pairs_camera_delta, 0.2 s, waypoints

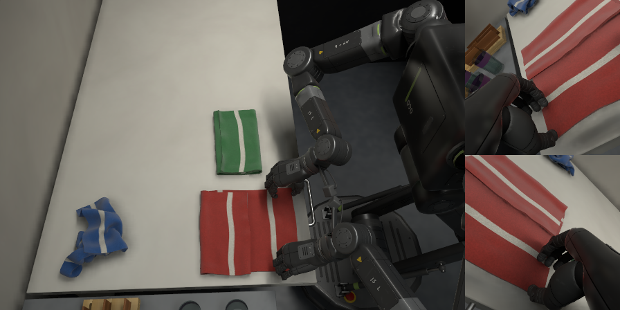R 150 110 1116, 2 54 84, -100 3 1, 38, tips 15 20 124, 21 73 125, 4 73 125, -13 74 121, -28 76 109. L 160 279 1005, 1 55 83, 100 -3 0, 38, tips 15 -20 124, 21 -73 125, 4 -73 125, -12 -73 121, -27 -76 109. Base. Camera 1833, -4 -55 -84

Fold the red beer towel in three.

R: position x=+0 y=+0 z=+1 rotation rx=+0.0 ry=+0.1 rz=-0.1 grip=+1 thumb thumb_x=+0 thumb_y=+0 thumb_z=+0 index index_x=+0 index_y=+0 index_z=+0 middle middle_x=+0 middle_y=+0 middle_z=+0 ring ring_x=+0 ring_y=+0 ring_z=+0 little little_x=+0 little_y=+0 little_z=+0 | L: position x=-1 y=+0 z=+0 thumb thumb_x=+0 thumb_y=+0 thumb_z=+0 index index_x=+0 index_y=+0 index_z=+0 middle middle_x=+0 middle_y=+0 middle_z=+0 ring ring_x=-1 ring_y=+0 ring_z=+1 little little_x=+0 little_y=+1 little_z=+0
